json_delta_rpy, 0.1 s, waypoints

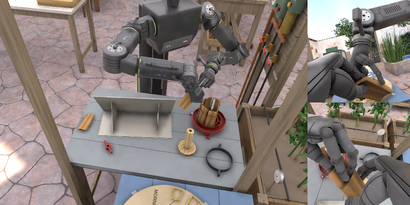R 437 -128 1107, -59 12 -80, 73 51 -46, 44, tips 12 9 104, 20 65 105, 5 67 105, -9 36 47, -18 35 42. L 428 -98 1133, 11 -75 -65, -70 41 -59, 3, tips 12 -29 105, 20 -43 106, 5 -44 104, -9 -34 51, -18 -33 46. Base. Camera 1031 -722 1837, -61 39 -69, 52 86 3

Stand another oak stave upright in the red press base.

{"right": {"position": {"x": -0.4, "y": 0.3, "z": 0.5}, "grip": 0.39, "thumb": {"thumb_x": -0.4, "thumb_y": -0.6, "thumb_z": 0.0}, "index": {"index_x": 0.0, "index_y": 0.1, "index_z": 0.1}, "middle": {"middle_x": 0.0, "middle_y": 0.1, "middle_z": 0.0}, "ring": {"ring_x": -0.2, "ring_y": 0.3, "ring_z": -0.1}, "little": {"little_x": 0.3, "little_y": 0.0, "little_z": 0.0}}, "left": {"position": {"x": 0.4, "y": -0.4, "z": 0.3}, "rotation": {"roll": 0.1, "pitch": -0.1, "yaw": 0.0}, "grip": 0.00, "thumb": {"thumb_x": 2.3, "thumb_y": -20.2, "thumb_z": -8.0}, "index": {"index_x": -2.5, "index_y": 8.6, "index_z": -3.8}, "middle": {"middle_x": -0.3, "middle_y": 5.3, "middle_z": -3.0}, "ring": {"ring_x": 0.0, "ring_y": 0.0, "ring_z": -1.7}, "little": {"little_x": 0.2, "little_y": 0.0, "little_z": -1.7}}, "base": {"forward": 0.5, "left": 0.6, "turn_left": 0.0}}
